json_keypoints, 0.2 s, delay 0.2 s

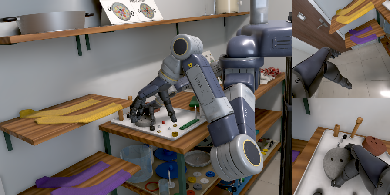R 613 -258 19, 25 29 -92, 80 -60 2, 96, tips 15 -12 122, 21 119 115, 4 117 119, -13 113 118, -29 112 97. L 322 351 282, 0 0 -100, -100 0 0, 96, tips 15 12 123, 21 -106 124, 4 -106 125, -13 -107 122, -28 -104 102. Base. Camera 42 1071 567, 37 -89 -27, -93 -36 -9
{"right": {"points": [583.8, -293.5, 130.3, 566.8, -223.6, 18.1, 659.9, -292.7, 20.8], "thumb": [15.1, -11.7, 121.7], "index": [20.7, 118.6, 115.1], "middle": [3.8, 116.8, 119.1], "ring": [-12.7, 112.7, 117.8], "little": [-28.5, 111.5, 96.9]}, "left": {"points": [321.8, 351.2, 402.3, 263.5, 351.0, 282.4, 379.5, 351.0, 282.1], "thumb": [15.0, 12.0, 123.1], "index": [21.1, -105.7, 124.2], "middle": [4.0, -106.2, 125.3], "ring": [-12.6, -106.9, 121.5], "little": [-28.2, -104.4, 102.2]}, "base": [0.0, 0.0, 0.000]}

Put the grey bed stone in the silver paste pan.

{"right": {"points": [584.6, -294.1, 157.3, 567.4, -223.9, 45.3, 660.5, -293.0, 47.7], "thumb": [14.0, 12.2, 125.6], "index": [20.2, 108.6, 119.7], "middle": [4.2, 104.5, 122.0], "ring": [-12.5, 110.6, 118.6], "little": [-28.4, 111.6, 96.9]}, "left": {"points": [322.2, 350.8, 402.2, 264.0, 350.6, 282.3, 380.0, 350.7, 282.2]}, "base": [0.1, -0.1, 0.000]}
